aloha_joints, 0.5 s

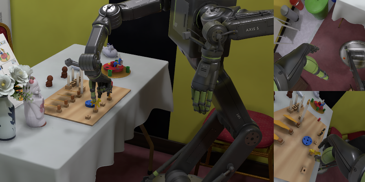R joints 76 -1 -109 62 -86 103 13, 422 -43 817, 0 0 -100, -60 -80 0, 17, tips 15 24 124, 15 68 125, 7 44 74, -10 40 67, -22 39 60. L joints 65 132 -69 137 101 -77 42, 142 431 1029, -47 -32 -82, -68 -47 57, 96, tips 15 12 123, 21 -106 124, 4 -106 125, -13 -107 122, -28 -104 102. Torso joints 451. Base. Camera 721 1685 1635, -24 -88 -41, -97 24 6
[1.131, 2.305, -1.204, 2.386, 1.759, -1.351, 0.727, 1.00, 0.015, 0.012, 0.123, 0.021, -0.106, 0.124, 0.004, -0.106, 0.125, -0.013, -0.107, 0.122, -0.028, -0.104, 0.102, 1.325, -0.024, -1.895, 1.080, -1.503, 1.805, 0.219, 0.17, 0.015, 0.024, 0.124, 0.015, 0.068, 0.125, 0.007, 0.044, 0.074, -0.010, 0.040, 0.067, -0.022, 0.039, 0.060, 0.451, 0.000, 0.000, 0.000]

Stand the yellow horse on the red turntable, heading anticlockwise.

[1.131, 2.304, -1.205, 2.387, 1.758, -1.349, 0.727, 1.00, 0.015, 0.012, 0.123, 0.021, -0.106, 0.124, 0.004, -0.106, 0.125, -0.013, -0.107, 0.122, -0.028, -0.104, 0.102, 1.252, -0.030, -1.837, 1.029, -1.597, 1.824, 0.199, 0.07, 0.015, 0.031, 0.124, 0.015, 0.061, 0.125, 0.007, 0.044, 0.074, -0.010, 0.040, 0.067, -0.021, 0.039, 0.059, 0.452, 0.000, 0.000, 0.000]
